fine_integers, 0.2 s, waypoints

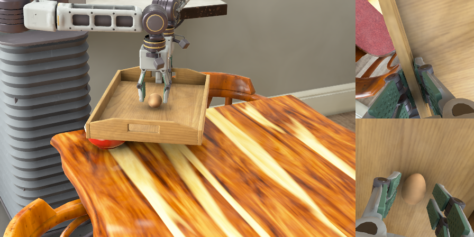R 581 197 923, -1 0 -100, -56 -83 0, 58. L 400 326 891, 6 -4 -100, 82 -57 7, 11. Camera 2035 -552 1610, -79 45 -42, 49 87 2
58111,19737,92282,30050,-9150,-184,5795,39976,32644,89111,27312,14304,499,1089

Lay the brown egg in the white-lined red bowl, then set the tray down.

58218,19884,90682,30087,-8995,-92,5791,39976,32607,89512,26766,14019,937,0
